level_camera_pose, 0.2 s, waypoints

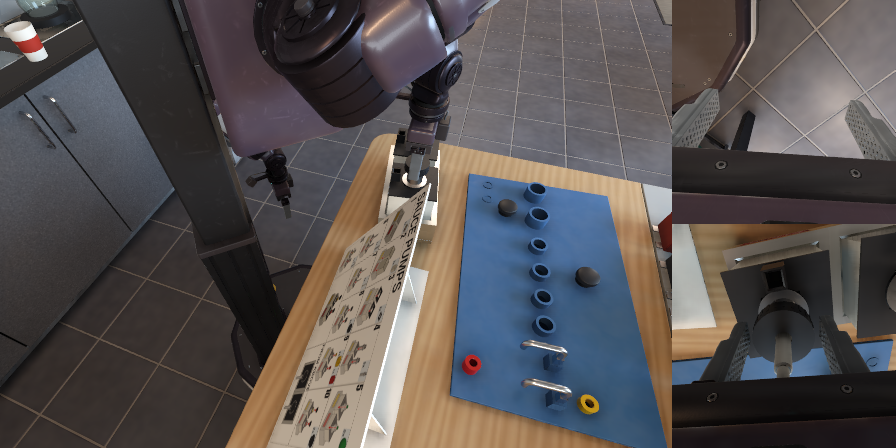R 152 512 565, 0 100 0, 30 0 95, 60. L -214 935 842, 0 100 0, -36 0 93, 110. Base. Camera 1478, -2 78 62, 100 3 0
R538628391500600500530500595060 L447734461500600500464500593110 B500500500

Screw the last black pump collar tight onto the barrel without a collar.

R538628391500600500531500595039 L447734460500600500464500593110
